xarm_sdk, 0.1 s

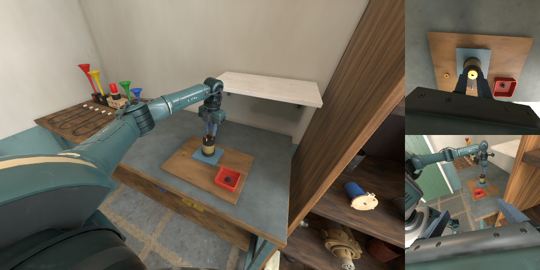R 382 -227 357, 13 89 -43, 99 -11 7, 110. L 591 328 140, 0 1 -100, -10 -100 -1, 20. Base. Head 34 36. Camera 101 48 536, 67 45 -59, 55 -83 0
right.set_servo_cartesian([382.4, -226.7, 356.8, 171.0, -64.2, 91.5])
right.set_gripper_position(850)
left.set_servo_cartesian([590.7, 327.7, 139.9, -179.6, 0.2, -5.6])
left.set_gripper_position(157)
base.move(0.0, 0.0, 0.0)
head.move(33.6, 36.2)

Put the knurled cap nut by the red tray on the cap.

right.set_servo_cartesian([383.6, -226.6, 356.4, 171.1, -64.2, 91.4])
left.set_servo_cartesian([592.9, 327.8, 136.9, -179.6, 0.2, -34.5])
left.set_gripper_position(4)
